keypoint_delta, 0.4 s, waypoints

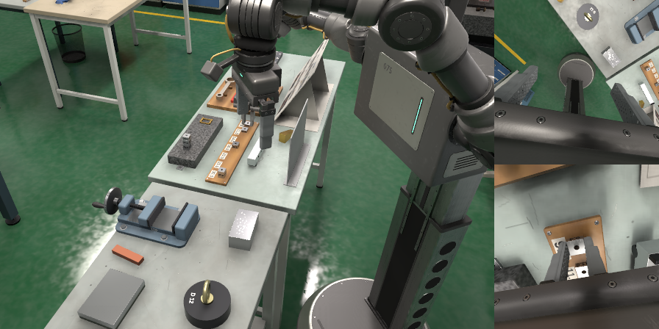R 11 1039 1561, -1 100 0, 95 0 -31, 24. L 15 472 703, 0 100 0, -35 0 94, 110. Base. Camera 1914, 0 63 78, 100 -1 0

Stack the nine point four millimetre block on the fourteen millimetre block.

R497478498522501492478500506 L500500500 B500500500
